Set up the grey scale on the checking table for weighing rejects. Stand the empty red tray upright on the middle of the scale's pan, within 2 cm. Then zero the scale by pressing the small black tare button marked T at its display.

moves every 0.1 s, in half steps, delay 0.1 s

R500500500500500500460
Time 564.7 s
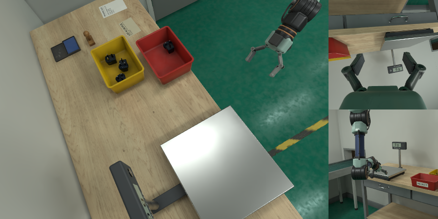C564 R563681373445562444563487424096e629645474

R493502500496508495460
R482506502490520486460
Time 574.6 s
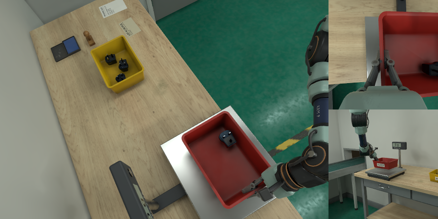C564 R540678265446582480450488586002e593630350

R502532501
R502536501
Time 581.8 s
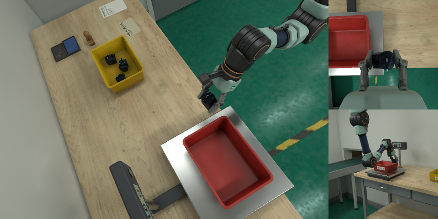C564 R511667338455585472448501586050e595648393

R456524601504502498500
R456528601505500493500
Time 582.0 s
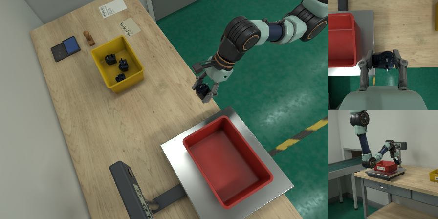C564 R507669349456586473449500586050e596648396

R457530599505500493500
R460530599506502495500
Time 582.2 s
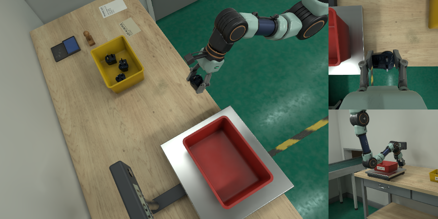C564 R501674362459587474448501586050e594648398

R460530599506502495500
R458530598505502493500
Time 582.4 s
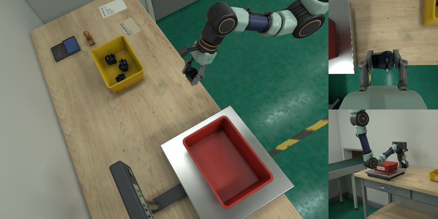C564 R497677372460589476449500586050e592648399

R457532599506500492500
R460530599507500493500
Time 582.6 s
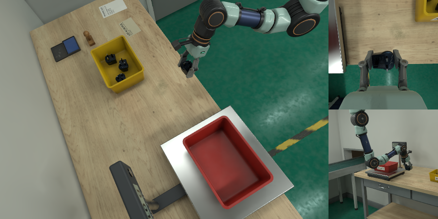C564 R493679380463590477449501586050e589647401

R460530599506502495500
R460530599505502493500
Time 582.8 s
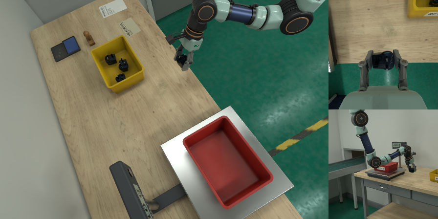C564 R488684394465591479449501586050e585646403

R458530598506500492500
R458530598507500493500
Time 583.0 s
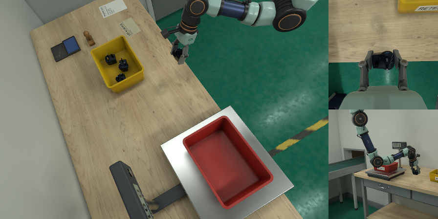C564 R484687404468593480449501586050e579644406

R459530596506502495500
R459534596506502495500
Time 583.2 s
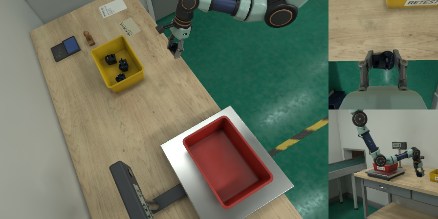C564 R481689412469593481449501586050e573642409

R459540593506500495500
R465554578505500493500
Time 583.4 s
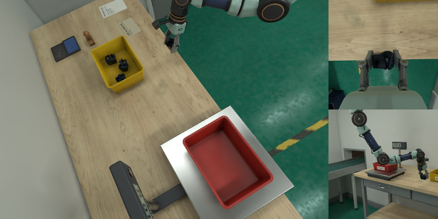C564 R475695424472594483449501586050e567638413

R474568558
R487566532
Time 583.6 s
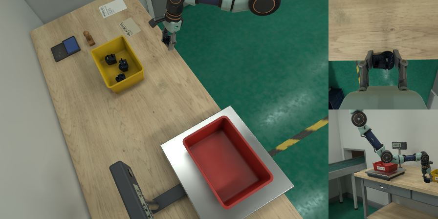C564 R473703429474595483449501586050e561635417

R494556515503502500500
R498542503
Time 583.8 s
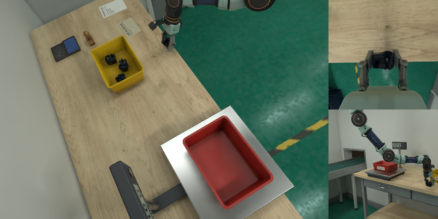C564 R473707431474595484449501586050e559633418

R498528499
R501514498
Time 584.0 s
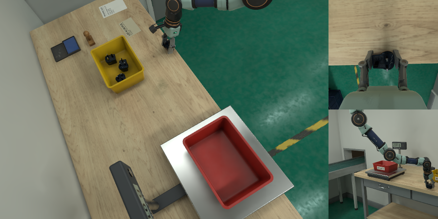C564 R473711431474595484450500586050e558632419

hold
hold
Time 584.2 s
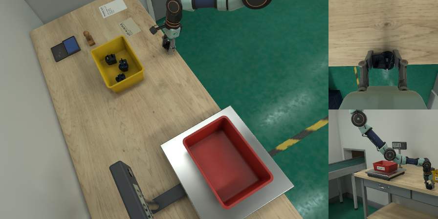C564 R473711431474595484450500586050e558632419

R500502497500500500517
hold
hold
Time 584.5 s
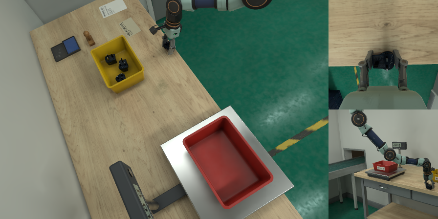C564 R473711430474595484450500586060e558632418

hold
R499494502
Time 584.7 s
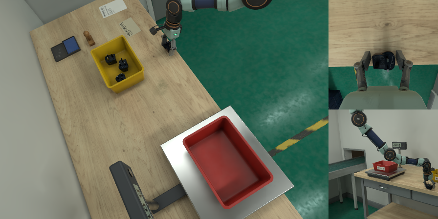C564 R473711430474595484450500586067e558632418

R499472502
R500446500
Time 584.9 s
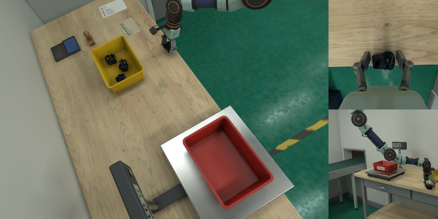C564 R473710431473595484450500586067e558632418

R501422491
R502408477
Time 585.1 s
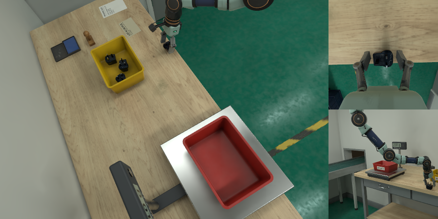C564 R473701430473595485450500586067e561634417

R504414446497500505500
R506432419494500508500
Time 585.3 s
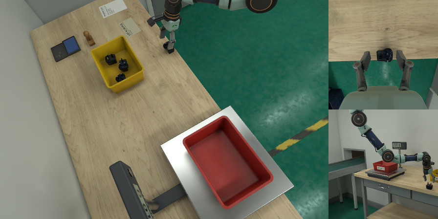C564 R473691426472595484450499586067e563636415

R512450396493498510500
R510458392493498510500
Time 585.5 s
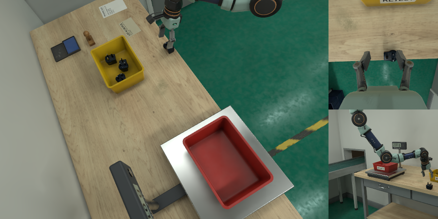C564 R474686418469594483450499586067e567639411

R511462390493500510500
R508462388492500511500
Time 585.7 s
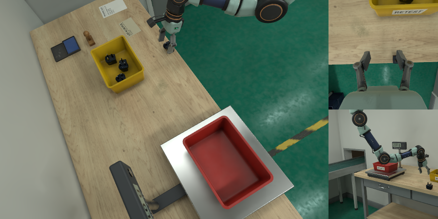C564 R475681404465592481450499586067e570641407

R509462386492500511500
R510462392491498509500
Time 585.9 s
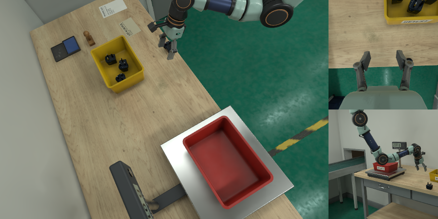C564 R476678395462590479450499586067e573642403

R510462392491498509500
R510460389492500511500
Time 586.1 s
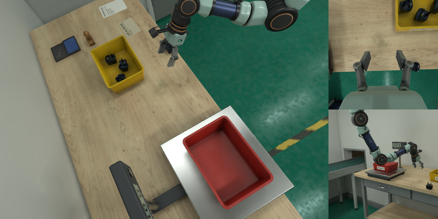C564 R477674383459588477449499586067e575643400

R509462391492500511500
R510462389493498510500
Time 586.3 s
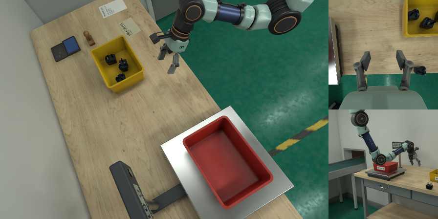C564 R478670372455586475450499587067e576643397

R509462391493498510500
R510460392492500511500
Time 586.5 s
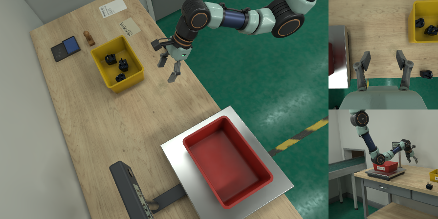C564 R479665357451583472449499586067e576643393

R510460392492500511500
R510460389493500510500
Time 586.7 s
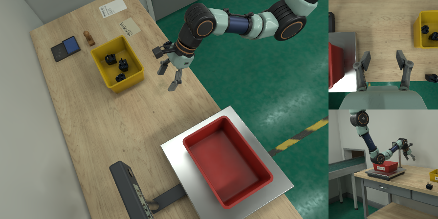C564 R480660346448580470450499586067e576642390

R510462392493500510500
R510460389492498511500
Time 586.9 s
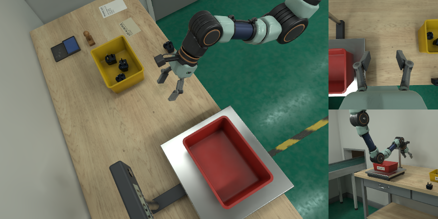C564 R481656334445578469450499587067e575641385

R510460392493498510500
R510460392493500510500
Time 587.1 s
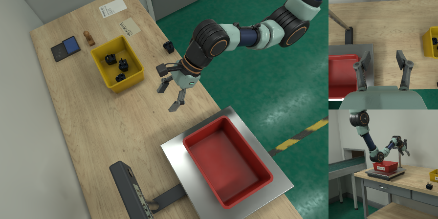C564 R482653325443575467450500586067e574639380

R511462395493500510500
R510462392492498511500
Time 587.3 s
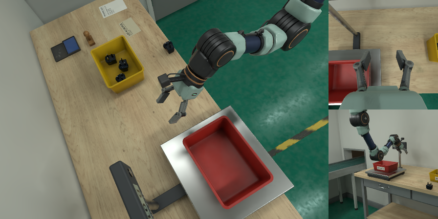C564 R483649314440573466450500587067e573637375

R510462396493498510500
R509464401493500510500
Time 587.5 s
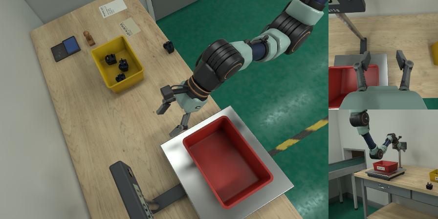C564 R484644300437569463450500586067e572634369

R508468420494500508500
R506480443495500507500
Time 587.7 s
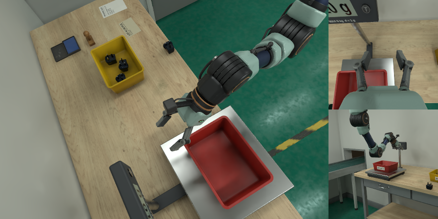C564 R485641291435566462450500587067e572631364

R504488466
R502494484
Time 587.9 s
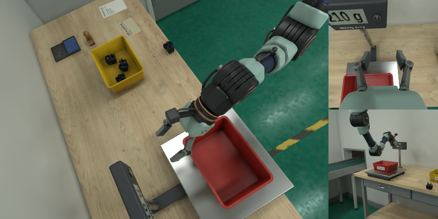C564 R485639287434565462450500587067e571630362

R501498496
hold
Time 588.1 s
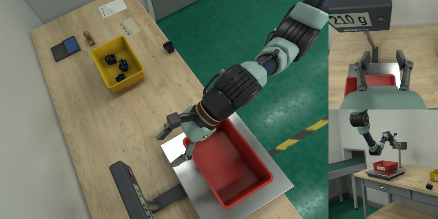C564 R485639286434565462450500587067e571630361

hold
hold
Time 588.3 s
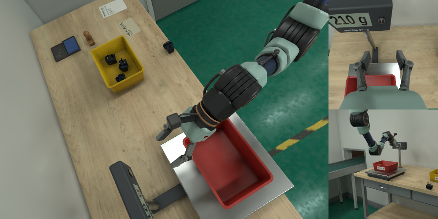C564 R485639286434564462450500587067e571630361

hold
R483500490500498500460
R467500481500498500460
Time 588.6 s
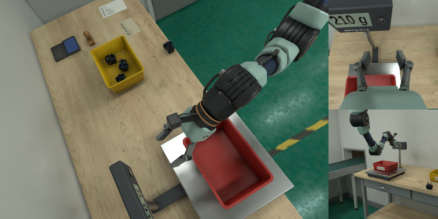C564 R484639285434564461449500586065e570629361

R455498473500500500460
R454500472500500500460
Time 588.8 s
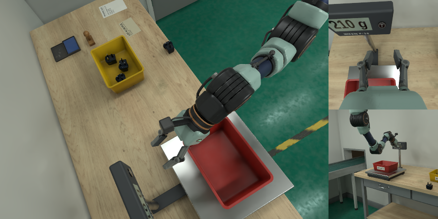C564 R478639282434564461449500586035e567625358

R451498473500500500460
R456498476500498500472
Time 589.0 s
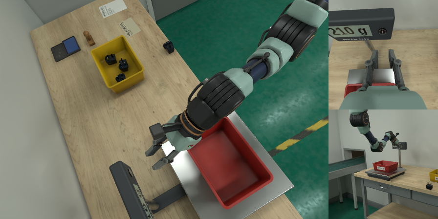C564 R474639280434565461449500586014e564621356

R465498480
R472500485
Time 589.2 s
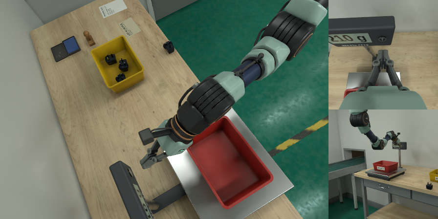C564 R470639277435565461449500586000e561617354

R478500487
R481500489
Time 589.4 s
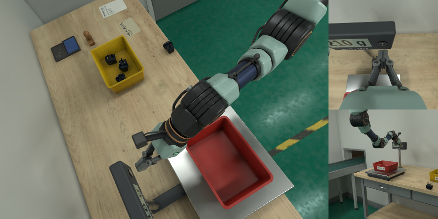C564 R468639276435565461449500586000e559614352

R483500490
R484500491
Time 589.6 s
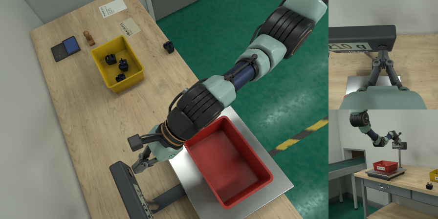C564 R465639275435565461449500586000e557611351

hold
R498500499
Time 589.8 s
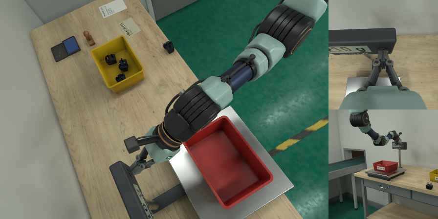C564 R465639274435565461449500586000e557610351

R513500509
R529500518
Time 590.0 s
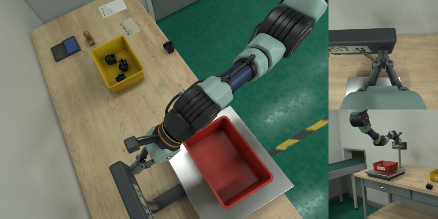C564 R466639275435565461449500586000e558612351

R524500515
R509500504
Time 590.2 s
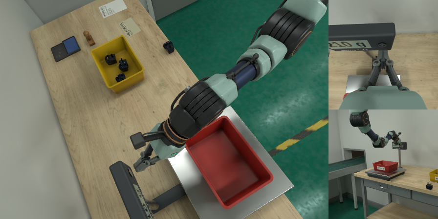C564 R469639277435564460448500586000e560615353

hold
hold
